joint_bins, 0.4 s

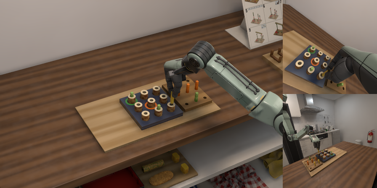R joints -29 1 115 -20 -84 31, 529 184 118, 0 0 -100, 99 -11 0, 0, tips 19 39 149, 22 63 151, 8 53 80, -14 50 71. Torso joints 744. Camera -551 975 1174, 66 -41 -63, -50 -87 3

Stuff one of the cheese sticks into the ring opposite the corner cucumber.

128 127 122 128 134 130 0 128 129 128 128 128 128 128 128 128 128 129 128 128
